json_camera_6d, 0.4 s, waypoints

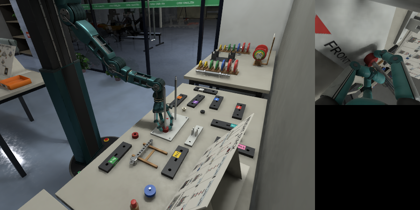R 40 128 984, 21 96 -18, 16 -22 -96, 39, tips 0 30 106, 24 14 155, -23 13 155. Base. Camera 636, -4 -86 -51
{"arm": {"position": [0.040, 0.128, 0.984], "rotation": [0.966, -0.169, 0.198, 0.159, -0.216, -0.963], "gripper": 0.039, "thumb": [0.000, 0.030, 0.106], "index": [0.024, 0.014, 0.155], "middle": [-0.023, 0.013, 0.155]}, "base": [0.000, 0.000, 0.000]}

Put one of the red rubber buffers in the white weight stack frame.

{"arm": {"position": [0.041, 0.129, 0.985], "rotation": [0.966, -0.169, 0.198, 0.161, -0.214, -0.964], "gripper": 0.059, "thumb": [0.000, 0.030, 0.106], "index": [0.036, 0.021, 0.153], "middle": [-0.036, 0.021, 0.153]}, "base": [0.000, 0.000, 0.000]}
